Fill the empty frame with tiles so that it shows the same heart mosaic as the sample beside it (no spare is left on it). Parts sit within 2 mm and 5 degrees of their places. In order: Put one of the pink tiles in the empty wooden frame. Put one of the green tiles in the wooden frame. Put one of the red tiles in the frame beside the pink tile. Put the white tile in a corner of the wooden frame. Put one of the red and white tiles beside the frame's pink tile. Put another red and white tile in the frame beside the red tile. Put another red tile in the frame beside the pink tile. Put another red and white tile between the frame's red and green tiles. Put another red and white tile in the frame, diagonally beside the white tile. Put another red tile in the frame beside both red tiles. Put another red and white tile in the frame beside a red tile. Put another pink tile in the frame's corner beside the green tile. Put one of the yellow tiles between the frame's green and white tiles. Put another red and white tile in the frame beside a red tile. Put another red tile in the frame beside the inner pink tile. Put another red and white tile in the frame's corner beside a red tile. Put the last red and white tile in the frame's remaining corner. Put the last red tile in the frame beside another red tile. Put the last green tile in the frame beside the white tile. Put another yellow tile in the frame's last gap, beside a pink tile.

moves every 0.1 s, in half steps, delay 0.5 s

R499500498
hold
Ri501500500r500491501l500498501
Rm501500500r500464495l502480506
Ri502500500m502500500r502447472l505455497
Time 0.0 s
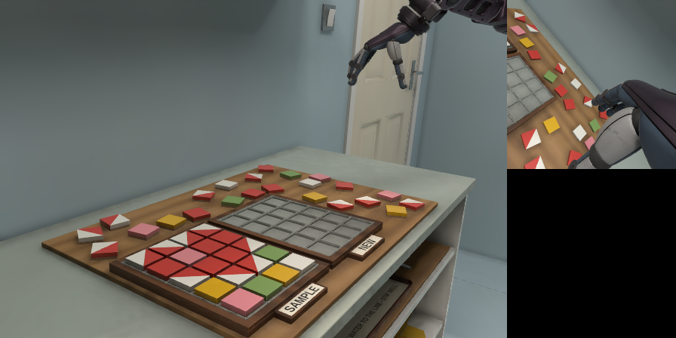C516 R562521485500600500409500540081t513490603i518589604m503590605r489590602l476588586e640484512

Rr502458456l506449473
Rl503469461
Rr501497483l502491469
Rl500500489
Rr500501496l501500496
hold
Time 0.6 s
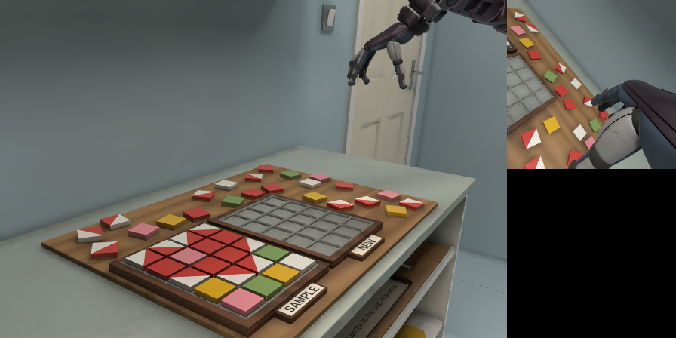C516 R562521485500600500409500540081t513490603i519589604m505590605r490542586l480552589e640484512

R496500500l500501498
R490502502497502499500r500500499
R485504506497504497500e490496502
R479504511495504498500e488490503
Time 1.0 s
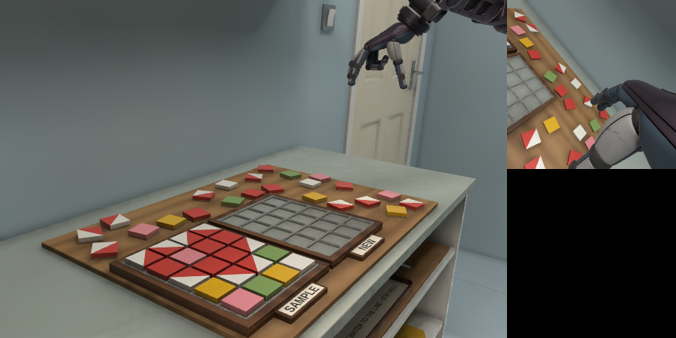C516 R562521485500600500409500540081t513489603i520589604m505590605r492533559l482532552e640484512

R473506518495506498500e484484504
R470506521495506498500e482488503
R468506527494508496500e480486504
R467504534494510496500e478478505
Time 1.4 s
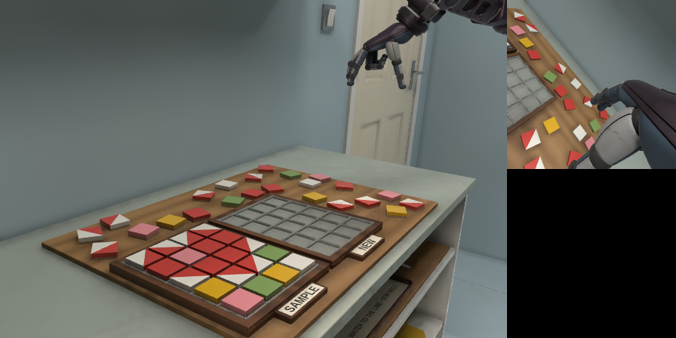C516 R561522486501600498409501541081t513489603i520589604m505590605r492534556l482533550e639484513

R465502541497512497500e476476504
R466498547499514498500e476468504
R468494553501514497500e477466503
R472488562502516499500
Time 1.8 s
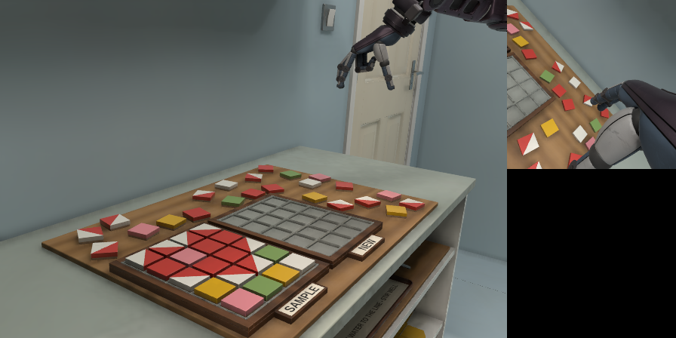C516 R555523490503600494411505545081t513489603i520589604m505590605r492534556l482533550e635481513

R476484567504518498500
R485480572504520500500
R490474574507520501500
R495468574508520503500
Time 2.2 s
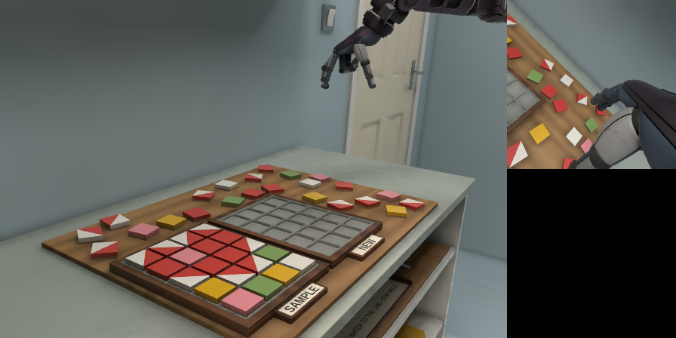C516 R548523499505600491415508553081t513489603i520589604m505590605r492534556l482533550e629475514

R499466570508520503500
R503466564508518503500
R506470556508516503500
R508474544508512503500
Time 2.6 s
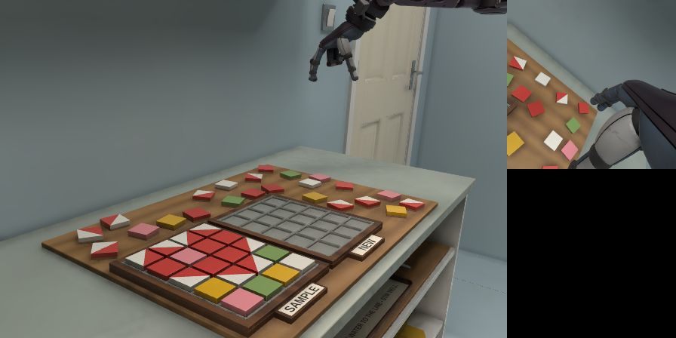C516 R544520514504600493423508563081t513489603i520589604m505590605r492534556l482533550e627474514

R506482530505508502500
R504488516503506501500
hold
hold
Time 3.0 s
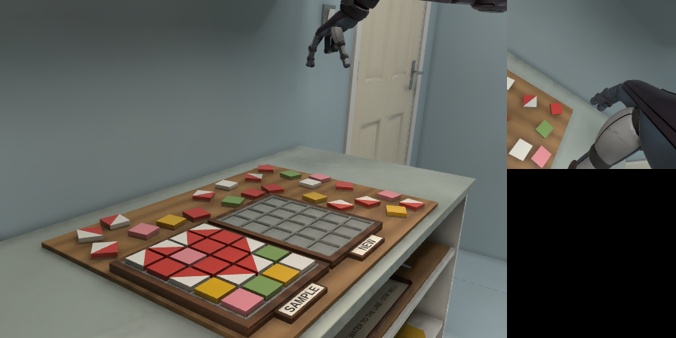C516 R544513529501600497432503573081t513489603i520589604m505590605r492534556l482533550e627473514

hold
hold
hold
R499498494
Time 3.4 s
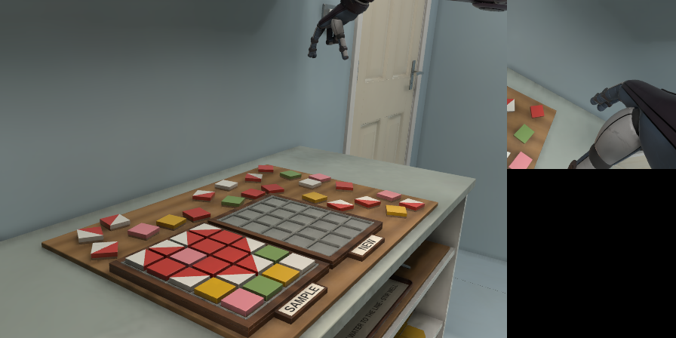C516 R545510535500600500436500577081t513489603i520589604m505590605r492534556l482533550e628472514

hold
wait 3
R501504497e502506499
R501514497e502516499
R501526497e503528501
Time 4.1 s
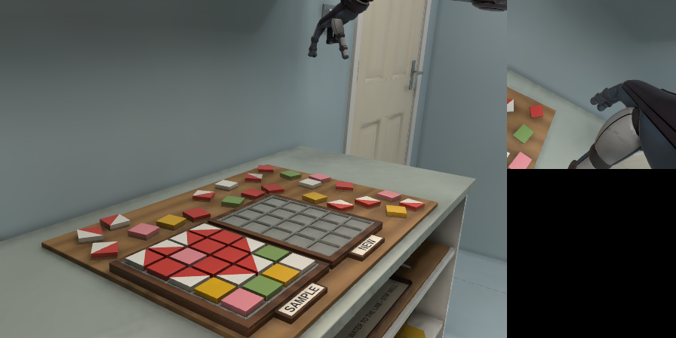C516 R545510535500600500436500577081t513489603i520589604m505590605r492534556l482533550e628472514

R499538498e500538500
R499546498e502544499
R498554496e502550499
R500554496e502550499
R501550497e502550499
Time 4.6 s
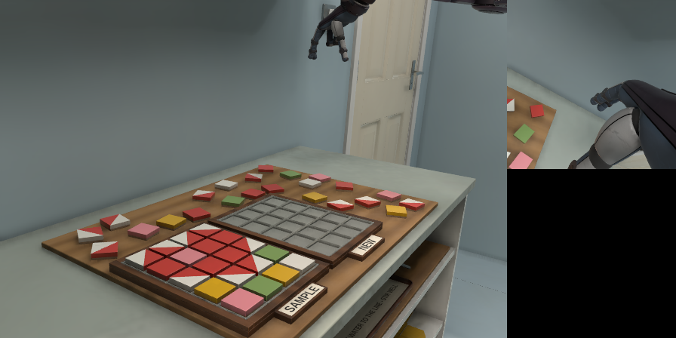C516 R545513535500600500436500577081t513489603i520589604m505590605r492534556l482533550e628475514

R501546497e502548499
R501544497e502548499
R501544497e502546499
R501544497e502546499
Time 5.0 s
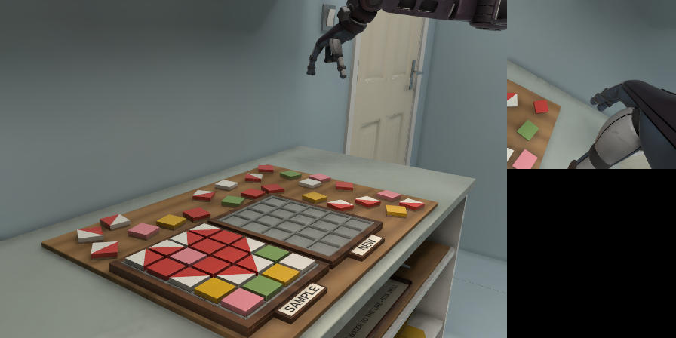C516 R545524535500600500436500577081t513489603i520589604m505590605r492534556l482533550e628485514

R499544498e502546499
R499544498e500546500
R499542498e502546499
R501546497e502546499
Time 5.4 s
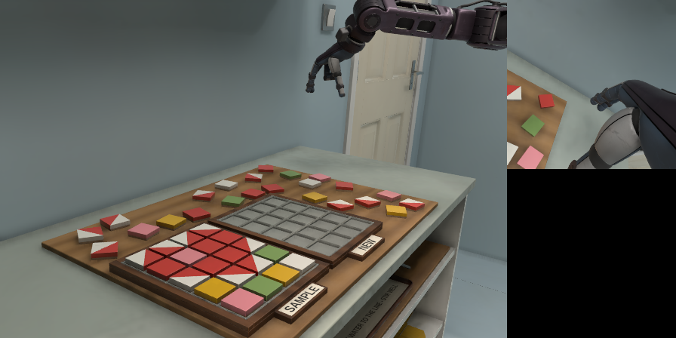C516 R545534535500600500436500577081t513489603i520589604m505590605r492534556l482533550e628495514

R501544497e502546499
R501542497e502546499
R498544496e500546500
R498544496e502546499
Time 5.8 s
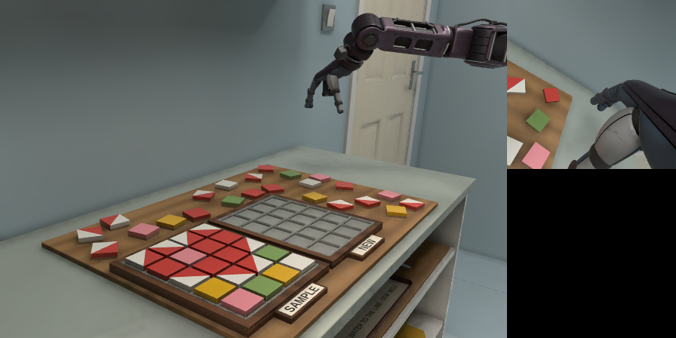C516 R545543535500600500436500577081t513489603i520589604m505590605r492534556l482533550e628504514

R499544498e502546499
R501540497e502544499
R501532497e502542499
R501520497e500528500
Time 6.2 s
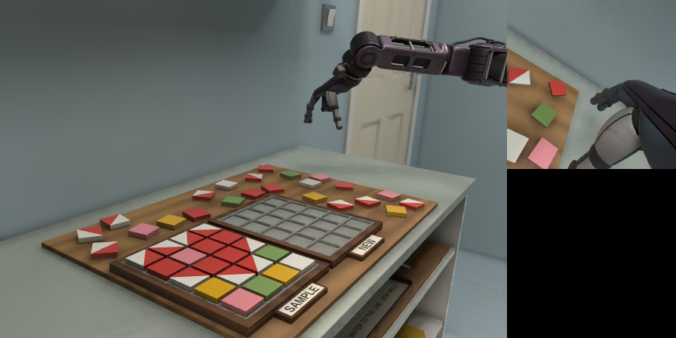C516 R545553535500600500436500577081t513489603i520589604m505590605r492534556l482533550e628514514

Re504514500
hold
hold
R499518498t500509501i500488501m500491500
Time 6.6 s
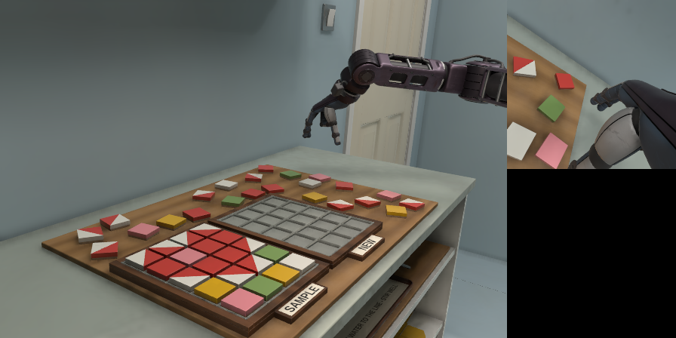C516 R545562534500600500436500577081t513489603i520589604m505590605r492534556l482533550e628523514

R500538500t500512501i500485501m500488500
R500558500500498500500t500514501i500488500m500488500
R503570501t500505500i500496500m500495500
R503564501t500504500i500499500m500495500
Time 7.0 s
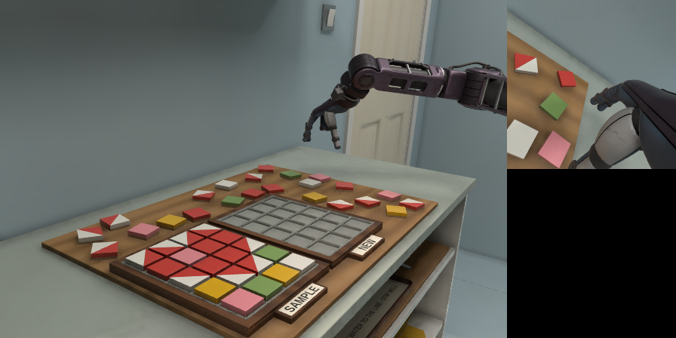C516 R545563534500600500436500577081t513489603i520589604m505590605r492534556l482533550e628525514

R502544499t500510500i500495500m500495500r500500499l500500499
R501522497t500502500i500499500m500497500r500499500l501500500
Rr500499500
Ri500502500r500500501
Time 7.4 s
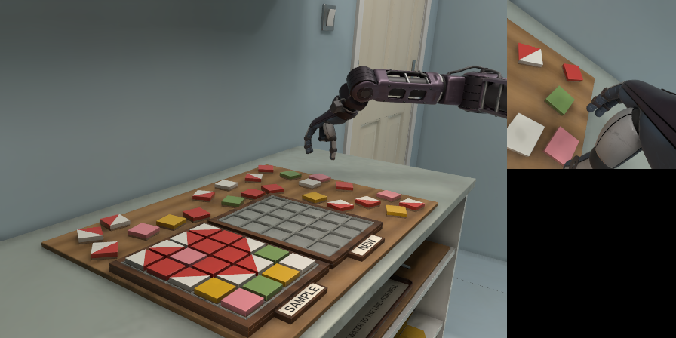C516 R545574535500600500436500577060t513503605i520574605m505577605r492534556l482533550e628528514

Rr500501500
hold
hold
hold
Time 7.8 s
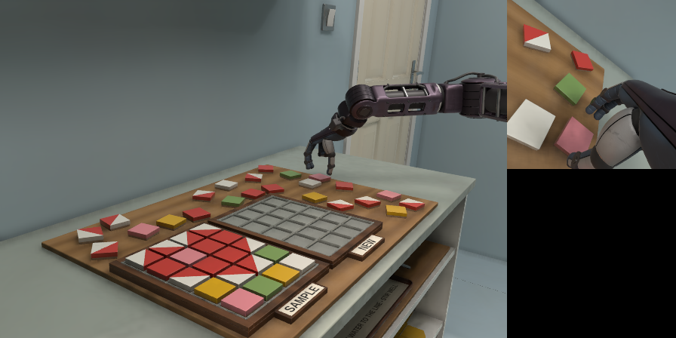C516 R545580535500600500436500577053t513507605i520572605m505573605r492533556l483533550e628530514

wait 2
R499502498
R499506498
R499508498
R501508497
R501508497
R501510497
R499510498
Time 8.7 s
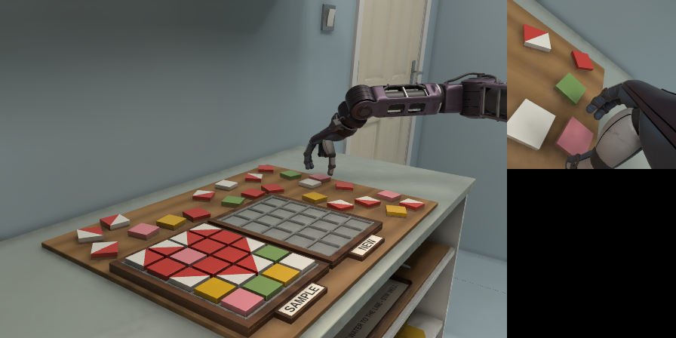C516 R545580535500600500436500577055t513506605i520573605m505573605r492534556l483533550e628530514

R499508498
R499508498
R500506500
R502504499
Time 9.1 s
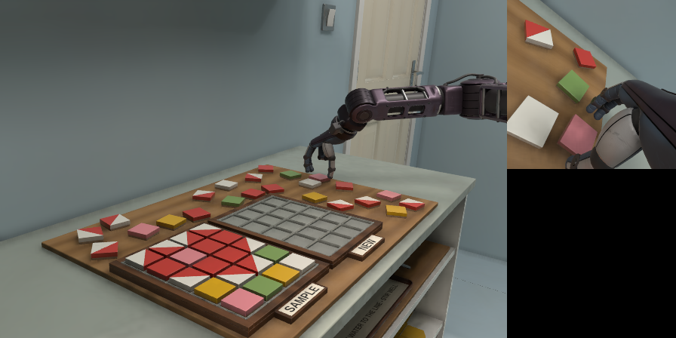C516 R545582535500600500436500577055t513506605i520573605m505573605r492534556l483533550e628531514

R501502497
R501504497
R499504498
R499504498
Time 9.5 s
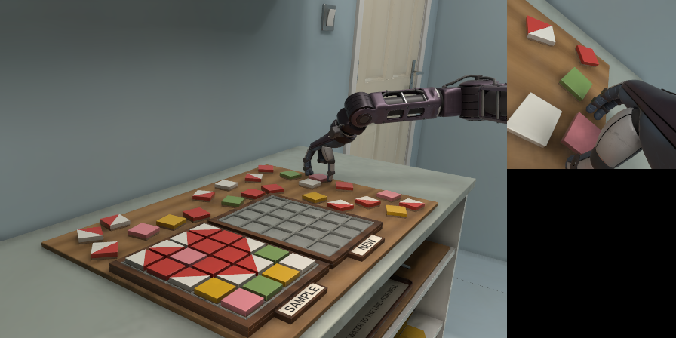C516 R545584535500600500436500577055t513506605i520573605m505573605r492534556l483533550e628531514

R499504498m500501500
R501498497
hold
R499498498
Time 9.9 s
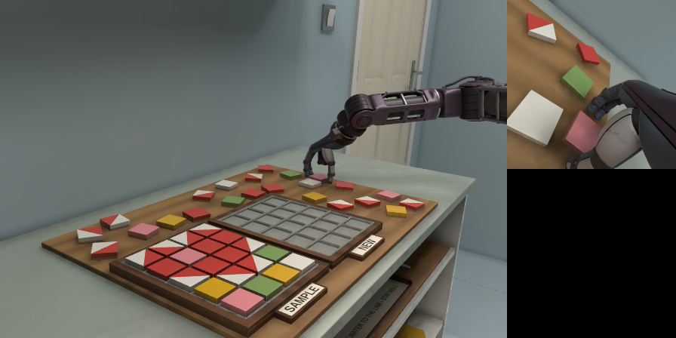C516 R545585535500600500436500577055t513506605i520573605m505573605r492534556l483533550e628531514

hold
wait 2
Rt500505500i500495500m500495500
hold
Ri500495500m500495500
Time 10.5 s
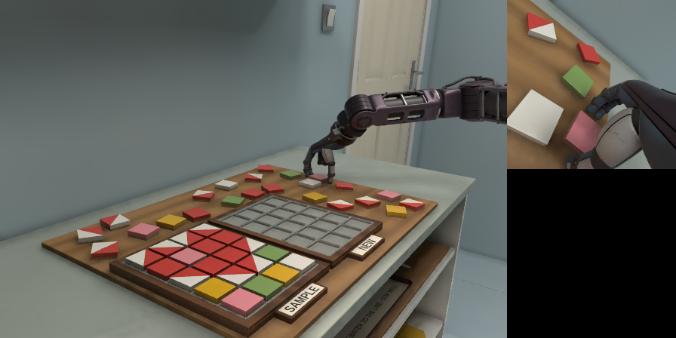C516 R545585535500600500436500577055t513505605i520573605m505573605r492534556l483533550e628531514

Rt500504500i500495500m500495500
Rt500504500i500495500m500495500
Rt500504500i500495500m500495500
Rt500504500i500495500m500495500
Rt500499500i500497500m500495500
Rt500503500i500499500m500499500
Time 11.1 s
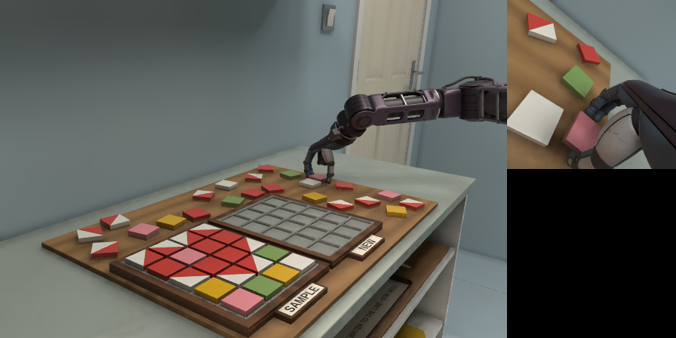C516 R545585535500600500436500577045t513510605i520568605m505568605r492534556l483533550e628531514

R501488497t500508499i500497499m500498499r500500499l500500499
R501468497t501514498i500496499m500497499r500500497l500500498
R495456489501498502500i499495499m500495498
R488454472t501513498i499493499m500493498l500500498
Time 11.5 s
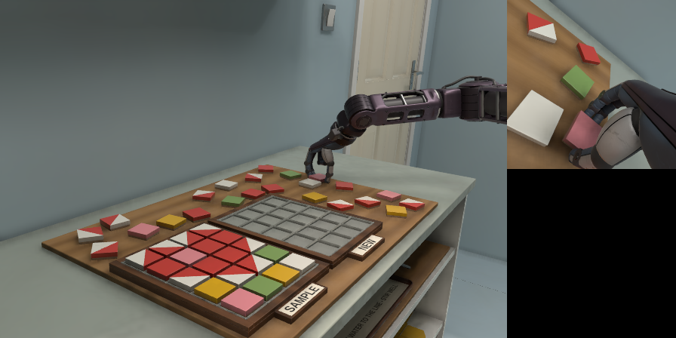C516 R545585535500600500436500577038t513512605i520562606m505562606r492534556l483533550e628531514

R478462448500496500500r500500498l500500498
R467476427500494500500r500500498
R460488411500492500500r500500498l500500498
R457494405500490500500e451498497
